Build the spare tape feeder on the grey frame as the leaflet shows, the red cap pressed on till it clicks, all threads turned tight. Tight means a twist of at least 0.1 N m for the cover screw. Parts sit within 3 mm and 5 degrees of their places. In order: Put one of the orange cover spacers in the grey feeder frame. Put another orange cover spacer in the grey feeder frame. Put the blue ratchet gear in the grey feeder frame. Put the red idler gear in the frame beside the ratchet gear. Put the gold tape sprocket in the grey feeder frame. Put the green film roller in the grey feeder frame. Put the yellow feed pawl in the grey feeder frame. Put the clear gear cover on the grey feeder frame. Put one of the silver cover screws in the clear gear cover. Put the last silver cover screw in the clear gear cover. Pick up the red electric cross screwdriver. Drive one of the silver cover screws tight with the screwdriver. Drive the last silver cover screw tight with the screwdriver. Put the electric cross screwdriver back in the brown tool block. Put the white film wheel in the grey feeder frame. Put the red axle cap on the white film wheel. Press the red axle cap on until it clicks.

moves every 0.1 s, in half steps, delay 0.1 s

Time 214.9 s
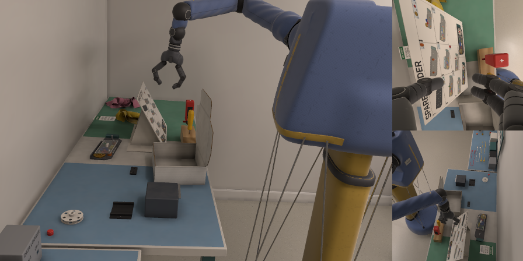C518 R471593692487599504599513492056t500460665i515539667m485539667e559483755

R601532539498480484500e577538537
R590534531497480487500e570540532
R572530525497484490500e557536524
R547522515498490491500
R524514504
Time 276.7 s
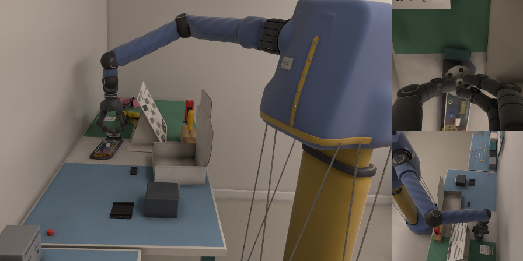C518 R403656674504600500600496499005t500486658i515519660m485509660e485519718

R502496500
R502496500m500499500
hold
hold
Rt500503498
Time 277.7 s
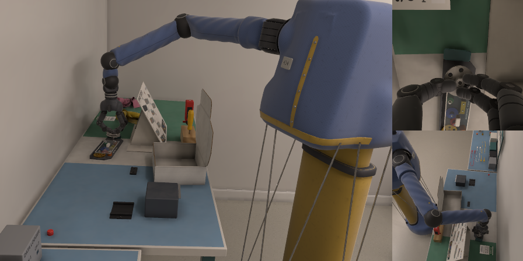C518 R403656674503600500600497499004t500486658i515519660m485508660e485519718

R504500496
hold
Rt500503498
R506498501
Rt500504498i500495498
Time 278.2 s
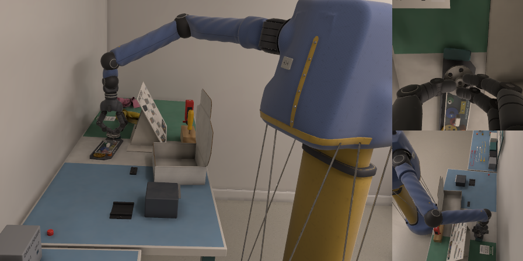C518 R403656674504600500600496499004t500486658i515519660m485508660e485519718

R504500502
R500498500t500503498i500496498
R500496500t500502499
hold
R502496498
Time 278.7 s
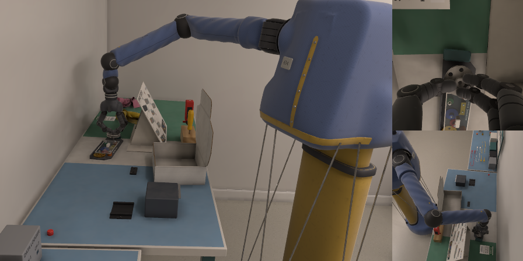C518 R403656674504600500600496499004t500486658i515519660m485508660e485519718

R502496496
hold
hold
R504498500
hold
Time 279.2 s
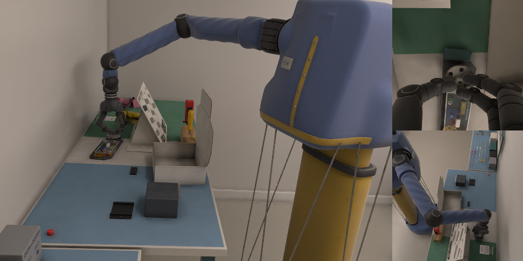C518 R403656674504600500600496499004t500486658i515519660m485508660e485519718

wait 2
R504498500
R504504500
R502508500
R502508500
R502506498
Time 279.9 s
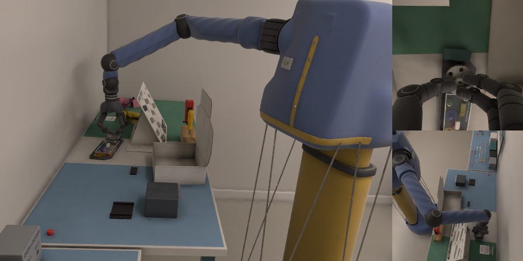C518 R403658674504600500600496499004t500486658i515519660m485508660e485520717

R502506498
R504506500
R504506500
R504508500
R502508498
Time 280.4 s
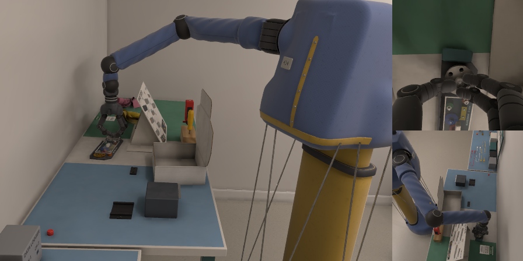C518 R403661674504600500600496499004t500486658i515519660m485508660e484521717

R502506498
R504506498
R504506498
R504506500
R502496500t500503498
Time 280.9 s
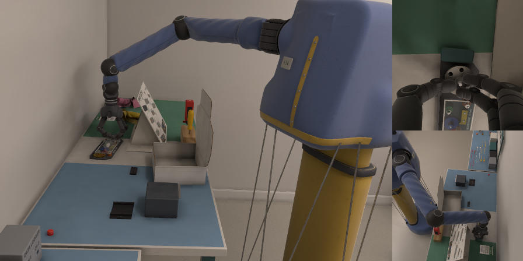C518 R403663674504600500600496499004t500486658i515519660m485508660e484522716

Rm500501501
hold
hold
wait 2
Rt500502499i500498499
Rt500501500i500499500
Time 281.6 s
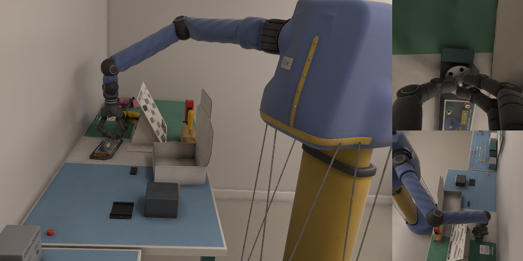C518 R403663674504600500600496499004t500486658i515519660m485508660e484522716

Rt500499500i500501500m500501500
Rt500497500i500503500m500503500
Rt500495500i500505500m500505500
Ri500503500
Rt500497500i500499500m500508500
Ri500496500
